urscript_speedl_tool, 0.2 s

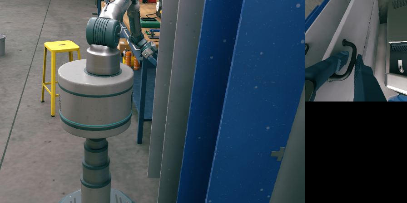R 121 681 1951, 73 59 -34, 42 1 91, 21. Camera 1583, 3 43 90, 100 -8 0

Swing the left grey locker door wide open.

speedl(in_tool([0.055, 0.024, -0.088, -0.02, -0.01, 0.03]), a=5)
rq_move(167)
